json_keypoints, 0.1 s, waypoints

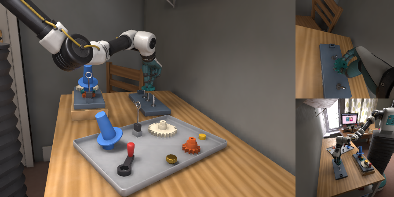R 574 -444 107, 0 0 -100, 100 4 0, 22, tips 15 30 124, 24 67 126, 5 66 125, -10 43 56, -22 42 51. Base. Camera -398 -825 354, 89 35 -29, 38 -93 4
{"arm": {"points": [574.7, -444.9, 227.0, 553.6, -445.2, 107.0, 595.3, -443.5, 106.9], "thumb": [14.6, 29.5, 124.3], "index": [23.5, 66.7, 125.6], "middle": [5.3, 65.7, 124.8], "ring": [-10.4, 43.3, 55.5], "little": [-22.1, 41.7, 50.6]}, "base": [0.0, 0.0, 0.000]}

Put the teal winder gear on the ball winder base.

{"arm": {"points": [575.3, -444.5, 220.0, 561.5, -444.8, 100.1, 588.6, -443.5, 100.0], "thumb": [18.8, 63.4, 109.3], "index": [20.5, 45.7, 117.6], "middle": [5.9, 49.4, 117.8], "ring": [-10.6, 43.5, 55.4], "little": [-21.8, 41.7, 50.5]}, "base": [0.0, -0.1, 0.001]}
